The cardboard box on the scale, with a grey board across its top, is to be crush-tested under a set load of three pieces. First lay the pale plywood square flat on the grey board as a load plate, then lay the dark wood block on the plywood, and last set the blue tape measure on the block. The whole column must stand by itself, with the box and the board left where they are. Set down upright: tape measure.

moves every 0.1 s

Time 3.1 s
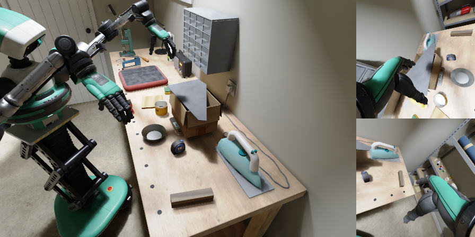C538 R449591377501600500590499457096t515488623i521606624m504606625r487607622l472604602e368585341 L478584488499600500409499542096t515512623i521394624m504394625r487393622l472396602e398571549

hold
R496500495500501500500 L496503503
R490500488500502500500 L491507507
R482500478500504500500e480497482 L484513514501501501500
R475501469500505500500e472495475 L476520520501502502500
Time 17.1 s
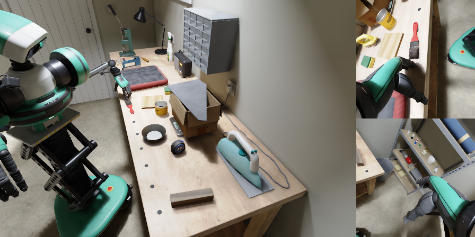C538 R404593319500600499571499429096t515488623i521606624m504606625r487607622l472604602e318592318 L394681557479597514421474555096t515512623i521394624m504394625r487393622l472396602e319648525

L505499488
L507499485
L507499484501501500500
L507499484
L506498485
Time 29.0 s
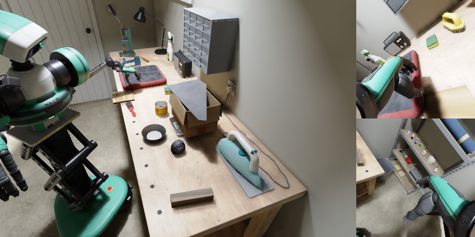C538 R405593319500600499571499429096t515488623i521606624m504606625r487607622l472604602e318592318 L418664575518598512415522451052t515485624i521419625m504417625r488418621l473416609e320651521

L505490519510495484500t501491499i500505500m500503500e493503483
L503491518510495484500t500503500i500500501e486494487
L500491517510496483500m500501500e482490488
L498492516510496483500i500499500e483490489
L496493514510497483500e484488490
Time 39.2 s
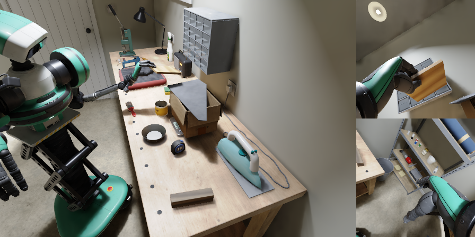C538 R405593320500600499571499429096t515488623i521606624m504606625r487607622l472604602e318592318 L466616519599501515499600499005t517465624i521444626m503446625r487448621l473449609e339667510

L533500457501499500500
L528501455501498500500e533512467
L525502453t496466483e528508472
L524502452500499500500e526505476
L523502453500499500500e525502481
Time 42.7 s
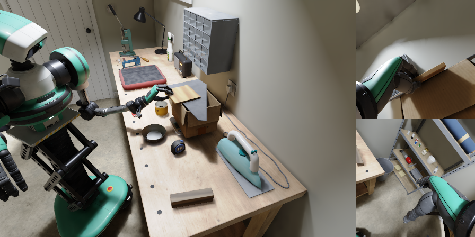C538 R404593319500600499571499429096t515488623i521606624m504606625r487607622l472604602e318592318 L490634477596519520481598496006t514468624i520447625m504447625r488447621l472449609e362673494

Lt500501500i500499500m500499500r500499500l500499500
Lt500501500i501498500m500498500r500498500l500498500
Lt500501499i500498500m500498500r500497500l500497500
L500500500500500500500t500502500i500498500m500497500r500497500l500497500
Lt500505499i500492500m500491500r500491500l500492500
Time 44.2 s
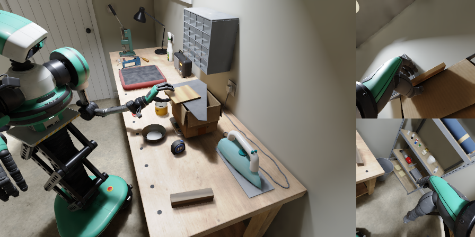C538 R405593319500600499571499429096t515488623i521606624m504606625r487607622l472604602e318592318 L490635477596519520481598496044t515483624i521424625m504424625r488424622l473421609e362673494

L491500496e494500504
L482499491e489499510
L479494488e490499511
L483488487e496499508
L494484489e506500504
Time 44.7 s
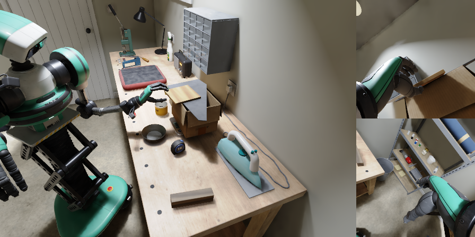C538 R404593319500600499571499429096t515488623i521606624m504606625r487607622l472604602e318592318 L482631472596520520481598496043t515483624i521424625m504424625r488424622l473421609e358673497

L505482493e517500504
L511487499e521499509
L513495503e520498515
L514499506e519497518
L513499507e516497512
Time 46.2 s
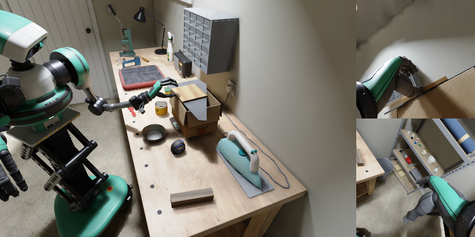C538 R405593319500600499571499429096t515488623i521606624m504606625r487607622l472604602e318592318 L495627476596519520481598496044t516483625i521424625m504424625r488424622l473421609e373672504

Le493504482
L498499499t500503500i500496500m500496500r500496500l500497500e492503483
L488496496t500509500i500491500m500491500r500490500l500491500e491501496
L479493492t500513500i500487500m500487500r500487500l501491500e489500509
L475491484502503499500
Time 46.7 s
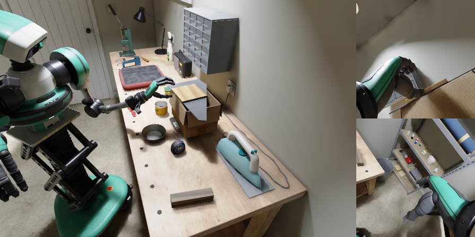C538 R405593319500600499571499429096t515488623i521606624m504606625r487607622l472604602e318592318 L489625474596519520481598497063t515492625i521414625m504414625r488413622l473412609e369673500

L477489476504506497500l500497499
L485489470507510495500l499497499
L492490466510513494500
L496491465511515494500
L496492465511515494500
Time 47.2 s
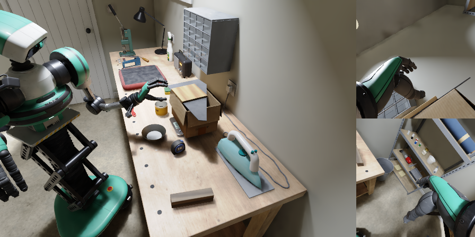C538 R405593319500600499571499429096t515488623i521606624m504606625r487607622l472604602e318592318 L483619456600508501492598515070t515496624i521411625m504410625r488410622l472410609e369672506

L494495465512515495500
L493498465512515496500
L492501466512515496500
L491504467513514496500e518490519
L490507468513514497500e517490518
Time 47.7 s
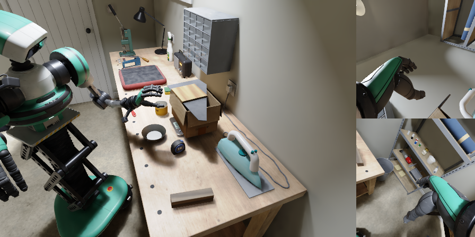C538 R405593319500600499571499429096t515488623i521606624m504606625r487607622l472604602e318592318 L478620436597503477506592538070t515496624i521411625m504410625r488410622l472410609e377668515

L489509470514514498500e515491515
L488513472514513499500e513491513
L489514472514513500500e512493508
L491514469514513501500e504504488
L494513466513513501500e494515463
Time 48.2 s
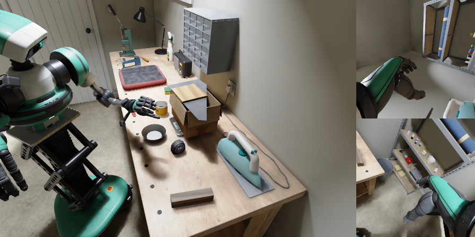C538 R405593320500600499571499429096t515488623i521606624m504606625r487607622l472604602e318592318 L472627419589511456519580557070t515496624i521411625m504410625r488410622l472410609e383666518

L499509458509514503500e501515452
L506510451508514507500
L508506447508514508500
L507505446509513509500
L506503447511512509500e536485466
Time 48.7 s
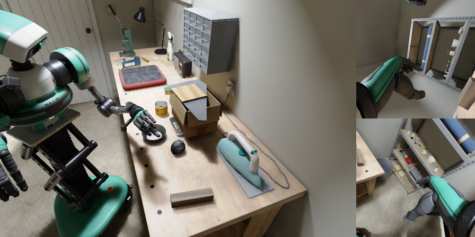C538 R405593319500600499571499429096t515488623i521606624m504606625r487607622l472604602e318592318 L475632392573530439524573564070t515496624i521411625m504410625r488410622l472410609e391668494

L506502448513510508500e542478473
L507500451515508508500e543473474
L508498456517505508500e542468476
L510495462517502507500e540462478
L513493469517499505500e537458479
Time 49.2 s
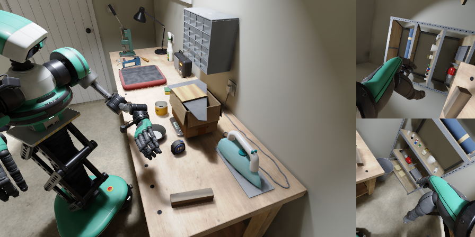C538 R405593319500600499571499429096t515488623i521606624m504606625r487607622l472604602e318592318 L479633368561557445523554581070t515496624i521411625m504410625r488410622l472410609e413653480

L515490476518497504500e533456479
L517486483518494503500e530454480
L520482490516490502500e525453483
L521478496514487500500e516457482
L521474501512485499500e509463480
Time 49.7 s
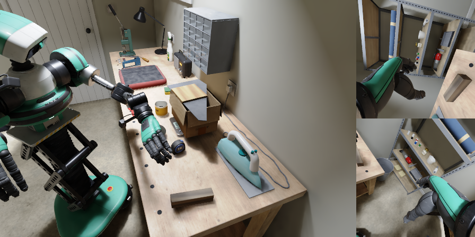C538 R405593319500600499571499429096t515488623i521606624m504606625r487607622l472604602e318592318 L489625363565572475506528596070t515496624i521411625m504410625r488410622l472410609e427629470

L520472505510485498500
L519472508508485497500
L518474508507487497500
L513480507505490498500
L508486505504493498500
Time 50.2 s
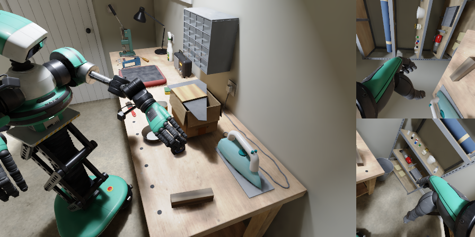C538 R405593319500600499571499429096t515488623i521606624m504606625r487607622l472604602e318592318 L498613368571571501484515598070t515496624i521411625m504410625r488410622l472410609e428614461

L504493503
hold
L500500500
hold
R500500500 L500501500
R500504500e502506499 L500504500e500506499
R500510500e504514499 L500511500e500514497
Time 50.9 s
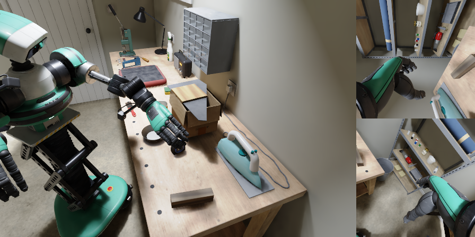C538 R405594319501600499571499429096t515488623i521606624m504606625r487607622l472604602e318593318 L499612368571570503483514598070t515496624i521411625m504410625r488410622l472410609e428613460

R501517500e505521498 L500518499500500501500e501522497
R502522499e504524498 L501522499e503527497
R501527499500500501500e504528497 L501527499e504532498
R500526500e504529497 L501527500e504532499
R500521500e504525497 L500522500e504528499
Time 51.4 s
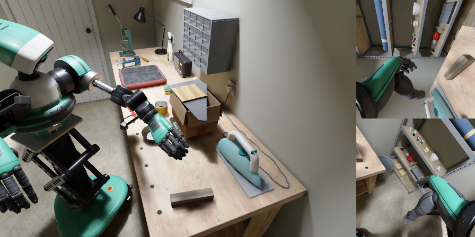C538 R405607319500600499571500429096t515488623i521606624m504606625r487607622l472604602e320606316 L499626368571571503483514598070t515496624i521411625m504410625r488410622l472410609e430628459

R500519500e504523497 L500519501e505525498
R500519500e504523497 L499520500e505526498
R500520500e504524497 L500520500e505526498
R500519500e504523497 L501520500e505525498
R500519500e504522497 L500519500e505524498
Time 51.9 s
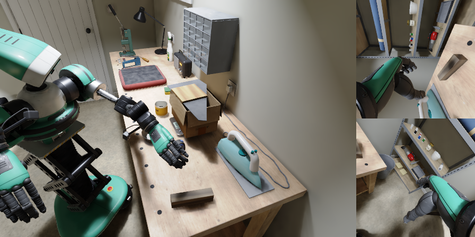C538 R405618319500600499571500429096t515488623i521606624m504606625r487607622l472604602e322619315 L499637368571571503483514598070t515496624i521411625m504410625r488410622l472410609e432642458

R500518500e504521497 L499518500e505524498
R499517500e505521497 L500516500e506523497
R499517500e505522497 L500517501e506524497
R500518500e505522497 L500518500e506525497
R500518501e506523497 L500517500e506525497
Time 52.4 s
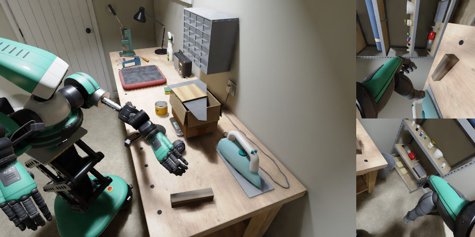C538 R405626319500600499571500429096t515488623i521606624m504606625r487607622l472604602e324630313 L499646368571571503483514598070t515496624i521411625m504410625r488410622l472410609e435656458

R499517501e506523497 L499517500e507525497
R499517501e506524496 L499516500e507526496
R499515501e508525496 L499515501e507526495
R499511501e511523496 L499509501e507523494
R498504501500500499500e508514498 L498501501e505512496
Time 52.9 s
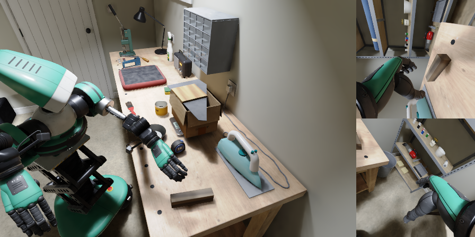C538 R405636319500600500571500429096t515488623i521606624m504606625r487607622l472604602e328643311 L499655368571571503483514598070t515496624i521411625m504410625r488410622l472410609e439670455

R498499501e503505499 L498498501e501503498
L498496501500500499500
hold
L501503500
hold
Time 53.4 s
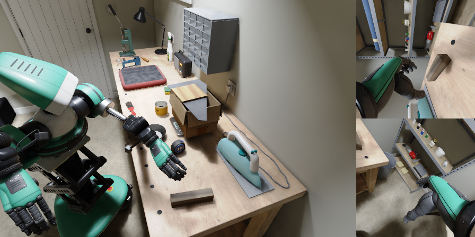C538 R404635320501600499571499429096t515488623i521606624m504606625r487607622l472604602e328644311 L498654368571570503483514598070t515496624i521411625m504410625r488410622l472410609e439670455

L504504495
L509508490e503492500
L516513483e503488496
L523518479500499500500e498487488
L523522477
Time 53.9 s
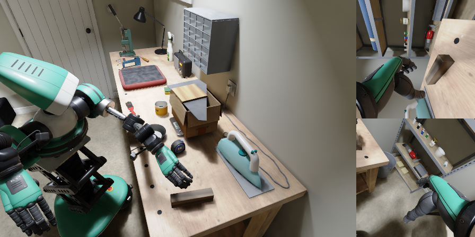C538 R405636319501600499571499429096t515488623i521606624m504606625r487607622l472604602e329644311 L505659362571570504482513597070t515496624i521411625m504410625r488410622l472410609e439666452

L520522479
L513525485e497494493
L507525492e500501501
L504527498e500509504
L501528499499500500500
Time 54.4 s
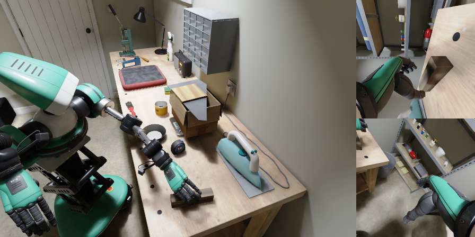C538 R405636319501600500571499429096t515488623i521606624m504606625r487607622l472604602e329644311 L512672355571570504482513597070t515496624i521411625m504410625r488410622l472410609e437664448

L500524500
L499521500
L500514500
hold
hold
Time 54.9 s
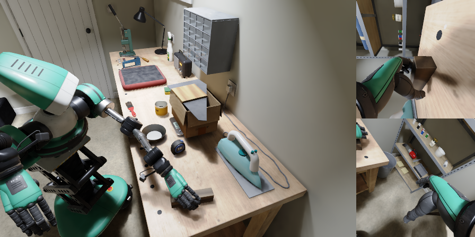C538 R405636319501600500571499429096t515488623i521606624m504606625r487607622l472604602e329644311 L512681355571570503482514597070t515496624i521411625m504410625r488410622l472410609e437669449

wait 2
Li500502500m500501500l501500500
Lt500495500i500506500m500505500r500505500l500504500
Li500506500
Li500506500m500505500r500505500l499504500
Lt500496500i500506500m500505500r500505500l500505500
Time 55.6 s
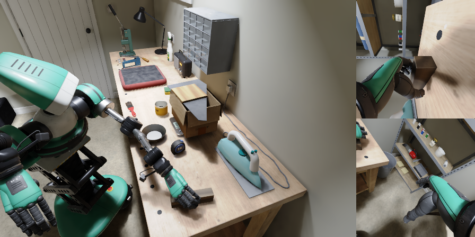C538 R405636319501600500571499429096t515488623i521606624m504606625r487607622l472604602e329644311 L512681355571570503482514597060t515492624i521417625m504416625r488415622l472415609e437669449

Lt500496500i500506500m500505500r500505500l500506500
Lt500496500i500505500m500505500r500505500
Lt500496500i500505500m500505500r500505500l500505500
Lt500496500i500505500m500505500r500505500l500505500
Lt500496500m500505500r500505500l500505500
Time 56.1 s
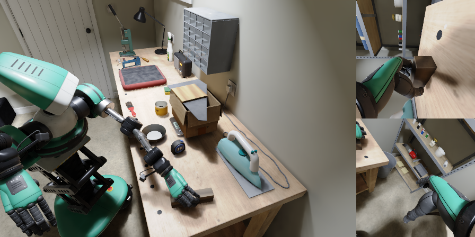C538 R405636319501600500571499429096t515488623i521606624m504606625r487607622l472604602e328644311 L512681355571570503482514597046t515486624i521426625m504424625r488423622l472423609e437669449

Lt500496500i500504500m500505500r500505500l500505500
Lt500495500i500504500m500505500r500505500l500505500
Lt500495500m500505500r500505500l500505500
Lt500495500i500504500m500505500r500505500l500505500
Lt500495500i500504500m500505500r500505500l500505500
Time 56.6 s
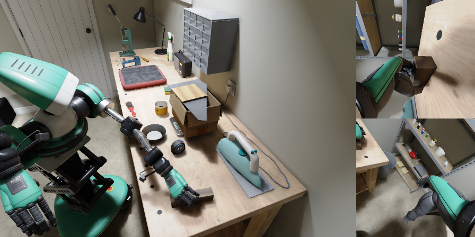C538 R405636319501600500571499429096t515488623i521606624m504606625r487607622l472604602e328644311 L512681355571570503482514597035t515480625i521431625m504430626r488430622l472431609e437669449

Lt500499500m501500500r499500500l500505500
Lt500498499i500499500m500501499r500501500l500503500
Lt501487497i500504499m500504498r500502499
Lt502476494i500510497m500507498r501504499
Lt502470491i500514496m500509497r500505499
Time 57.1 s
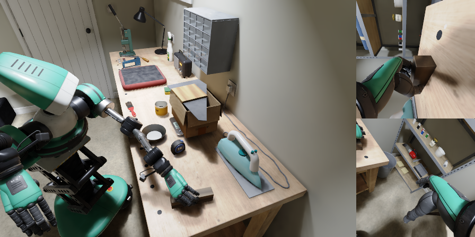C538 R405636319501600500571499429096t515488623i521606624m504606625r487607622l472604602e328644311 L512681355571570503482514597032t515478624i521432625m504430625r487430622l472435609e437669449

Lt502472492
Li499515496m500510497
Lr501505499
hold
hold
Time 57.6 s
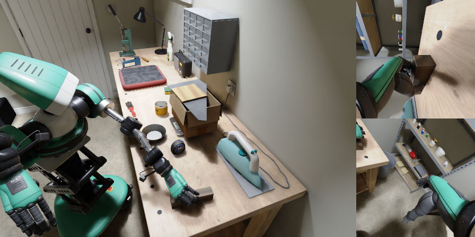C538 R405636319501600500571499429096t515488623i521606624m504606625r487607622l472604602e328644311 L512681355571570503482514597031t516477624i520432625m503431625r487431622l472435609e437669449

L500489501
L500476501
L499461500
L498453500t499472492m501508498e505472497
L496449506500499500500e508470502
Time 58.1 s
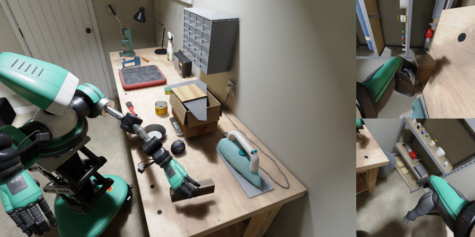C538 R405636319501600500571499429096t515488623i521606624m504606625r487607622l472604602e329644311 L511664355571570503482514597030t517477624i520432625m504432625r488433621l472435609e438661448

L494451514500497500500e508476506
L490459523500491500500
L487465530500484500500
L484471537500481500500
L482474541500480500500
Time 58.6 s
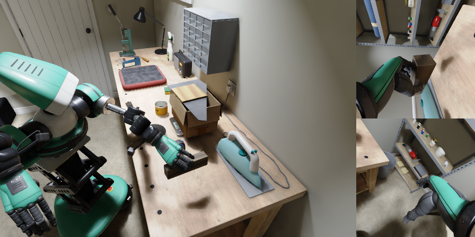C538 R405636319501600500571499429096t515488623i521606624m504606625r487607622l472604602e328644311 L505645371569570519460514591030t517477624i520432625m504432626r488432622l472435609e442654453

L482477543500480500500t498473491
L482476544500479500500
L482476544500479501500
L482475544500480501500e506482512
L482476543501480500500e508471519
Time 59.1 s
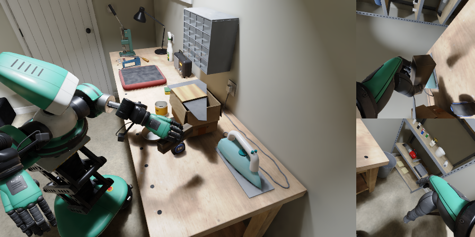C538 R405636319501600500571499429096t515488623i521606624m504606625r487607622l472604602e328644311 L495633394557570542431515570030t516477624i520432625m504432626r488432622l472435609e445650460

L482476543501480500500e506471518
L484478539500482500500e504465521
L486480534500484500500e500445533
Re501501500 L489481535500484501500e492431540
L492481541500482502500e483432538
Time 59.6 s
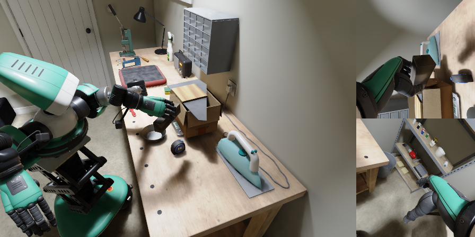C538 R405636319501600500571499429096t515488623i521606624m504606625r487607622l472604602e329645311 L487622415542570558412515546030t516477624i520432625m504432626r488432622l472435609e446626475

L496483545499481501500e479444533
L502485547499481501500e479457528
L510489548500481501500e482470523
L517492547500482500500e487481519
L522496546500482500500e492491516
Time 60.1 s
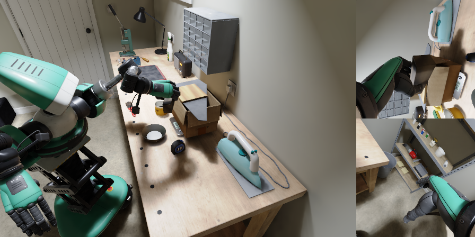C538 R405636319501600500571499429096t515488623i521606624m504606625r487607622l472604602e329645311 L491617441519570569402514513030t516477624i520432625m504432626r488432622l472435609e436605490

L525497546500483500500e496496512
L527498545500484500500e500501509
L528499545500484500500e502504507
L528500545501484500500e503506504
Re498498500 L528500545501484500500e504506500
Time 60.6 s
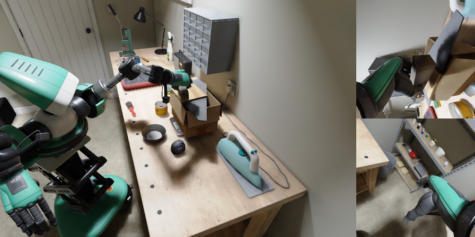C538 R405636319501600500571499429096t515488623i521606624m504606625r487607622l472604602e329645311 L503616463499570571402514485030t516477624i520432625m504432626r488432622l472435609e436605494

L527500543500484500500e505506496
L524500540500485500500
L519504532501488499500
L513510521501493499500
L508514511501497500500t498473491i500515495
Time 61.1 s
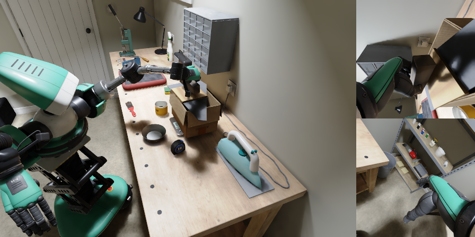C538 R405636319501600500571499429096t515488623i521606624m504606625r487607622l472604602e328644311 L515620482481570569409514461030t515477624i520432625m504432626r488432622l472435609e438609493

L503516504
L500515500
L499508500
hold
hold
hold
